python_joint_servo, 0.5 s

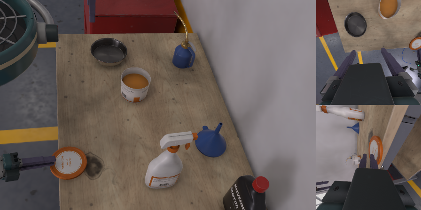R joints -49 31 -9 98 -154 -29 -95, 228 -243 44, 93 20 -29, -29 -6 -96, 10. L joints 92 35 -74 86 91 -108 51, 381 169 296, 0 0 -100, 0 -100 0, 80. Torso joints 721. Camera 307 -770 991, 24 59 -77, 97 -20 16
right.servo_j([-0.853, 0.544, -0.151, 1.703, -2.681, -0.502, -1.665])
right.gripper.move(0.010)
left.servo_j([1.611, 0.619, -1.289, 1.506, 1.586, -1.877, 0.896])
left.gripper.move(0.080)
torso.move(0.721)

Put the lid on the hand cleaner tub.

right.servo_j([-0.527, 0.481, -0.492, 0.938, -2.670, -1.263, -1.574])
right.gripper.move(0.030)
